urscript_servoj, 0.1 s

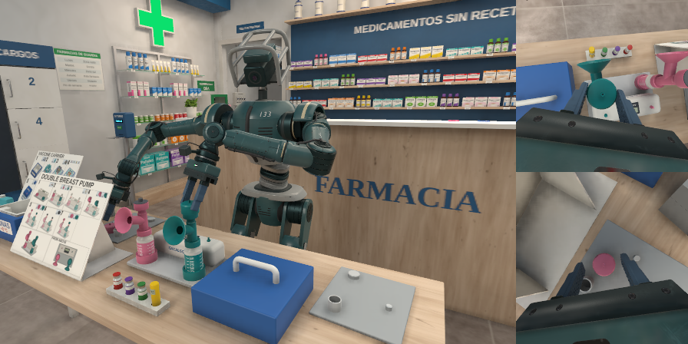R joints 62 78 -86 103 -129 63 84, 449 -486 80, 32 -31 -89, -71 -71 -1, 65. L joints 76 25 -71 97 -121 86 46, 547 49 239, 43 -15 -89, -34 -94 0, 50. Torso joints 440. Base. Camera 1165 629 522, -84 -49 -23, -50 87 -2
servoj([1.0828, 1.3661, -1.4949, 1.7965, -2.2597, 1.0924, 1.4580]) # right
rq_move(103) # right
servoj([1.3351, 0.4426, -1.2382, 1.6918, -2.1068, 1.4976, 0.8106]) # left
rq_move(139) # left
set_torso([0.440])
set_base([0.000, 0.000, 0.0000])

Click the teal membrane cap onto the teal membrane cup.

servoj([1.3298, 0.4409, -1.2425, 1.6869, -2.1099, 1.4941, 0.8088]) # left
rq_move(161) # left
set_base([0.000, 0.000, -0.0002])
